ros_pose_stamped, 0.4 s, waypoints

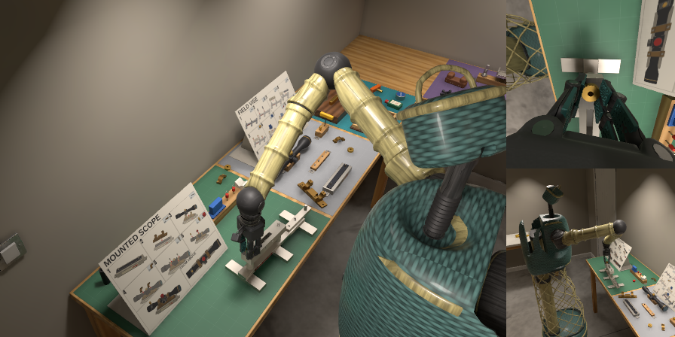R 555 -99 136, 0 0 -100, 92 -38 0, 26. Base. Camera 46 705 1347, 39 -63 -66, -85 -53 1
pose: {position: {x: 0.5550, y: -0.0993, z: 0.1364}, orientation: {x: -0.832, y: -0.555, z: -0.002, w: 0.001}}
gripper: {position: 0.0257}
base: {forward: 0.0000, left: 0.0000, turn_left: 0.000}

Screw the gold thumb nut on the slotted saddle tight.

pose: {position: {x: 0.5552, y: -0.0996, z: 0.1362}, orientation: {x: -0.892, y: -0.452, z: -0.002, w: 0.001}}
gripper: {position: 0.0003}
